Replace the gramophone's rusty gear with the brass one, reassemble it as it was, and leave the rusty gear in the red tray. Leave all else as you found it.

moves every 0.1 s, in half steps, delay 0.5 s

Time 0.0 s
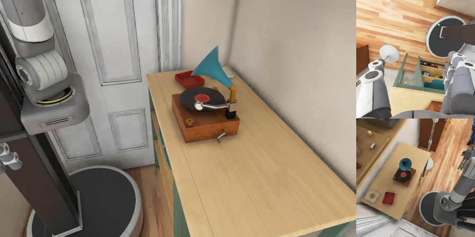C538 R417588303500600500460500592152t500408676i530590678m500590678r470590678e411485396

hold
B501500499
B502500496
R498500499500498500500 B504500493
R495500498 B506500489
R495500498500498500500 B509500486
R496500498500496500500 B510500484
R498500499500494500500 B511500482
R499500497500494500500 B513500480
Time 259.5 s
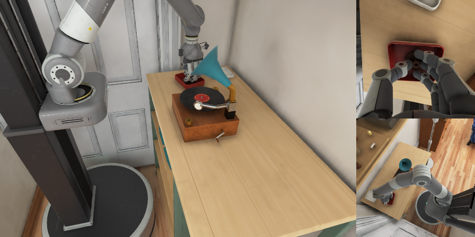C538 R517627499500600500550500414017t500480675i530505676m500520679r470505676e462500440

R500500500t500499500i500501500m500501500r500501500
Rt500498499i500503500m500503500r500503500
Rt500497499i500504500m500504500r500504500
Rt500496499i500505500m500505500r500505500
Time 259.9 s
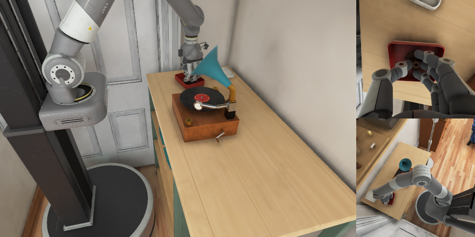C538 R517628499501600500550500414017t500479675i530505676m500520679r470505676e462500440

Rt500488500i500520501m500510499r500520501
Rt500480501i500521501m500517499r500526502
Rt500481501i500527501r500523502
Rt500488501i500519501m500510500r500519501
Rt500495500
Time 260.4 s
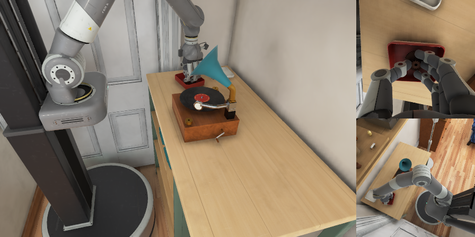C538 R517628499500600500550500414022t500477675i530508676m500523679r470507676e462500440

hold
Ri500503500
hold
R500494500i500501500
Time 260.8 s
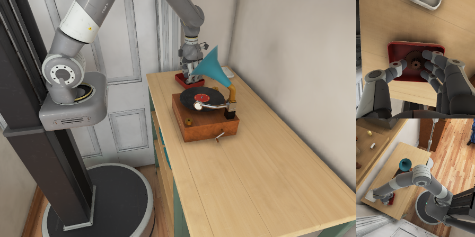C538 R517628499500600500550500414055t500460676i530531678m500538678r470531678e462500440

R500472500
R498446499
R491428496
R484424493
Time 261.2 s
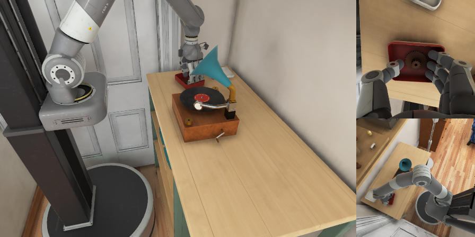C538 R517628499500600500550500414059t500457676i530540678m500540678r470540678e462500440

R464432486
R447442481
R436446476
R434452475499500502500
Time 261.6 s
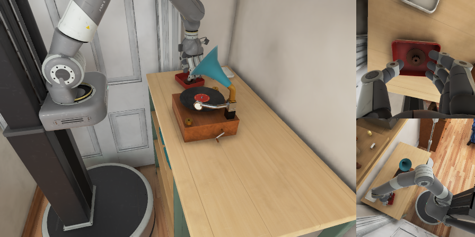C538 R516617499501600501551500414059t500457676i530540678m500540678r470540678e457496438

R442460478
R453468483
R474482490
R493494497
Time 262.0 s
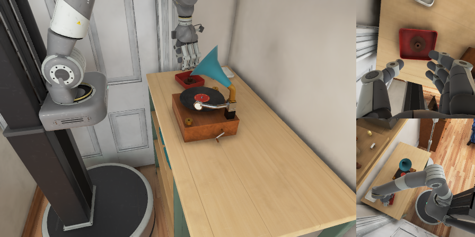C538 R504602495501600501550500414059t500457676i530540678m500540678r470540678e443488433

hold
hold
hold
hold
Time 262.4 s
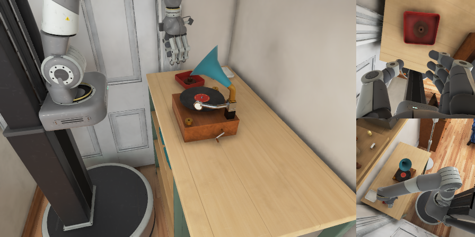C538 R495596492501600501550500414059t500457676i530540678m500540678r470540678e430484430

hold
hold
hold
hold
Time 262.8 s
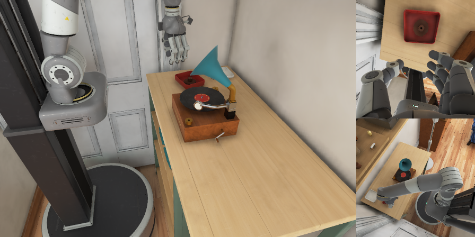C538 R496596492500600500550500414059t500457676i530540678m500540678r470540678e431484430

hold
hold
hold
hold
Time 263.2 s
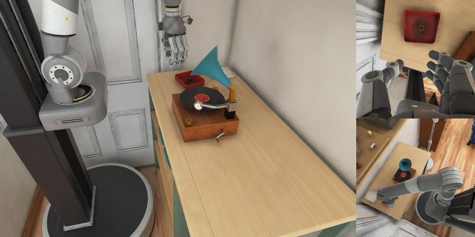C538 R496596492500600500550500414059t500457676i530540678m500540678r470540678e431484430

hold
hold
hold
hold
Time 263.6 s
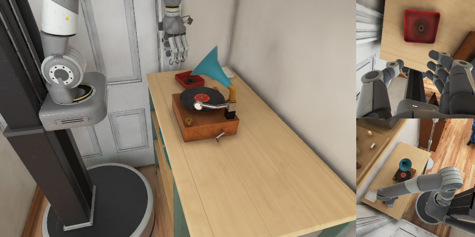C538 R496596492500600500550500414059t500457676i530540678m500540678r470540678e431484430

done
